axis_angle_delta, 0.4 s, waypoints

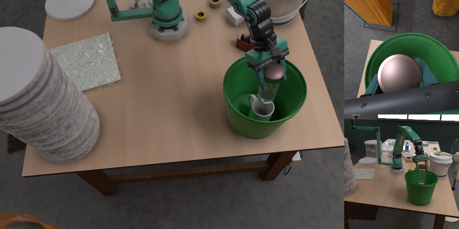R 521 305 282, 46 27 -85, 39 -92 -8, 58. Camera 1012 26 1082, -46 -4 -89, 7 99 -8

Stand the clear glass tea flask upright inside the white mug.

position: -0.1 0.2 -9.2; rotation: 0.01 -0.85 0.53 0.5; gripper: 4.8
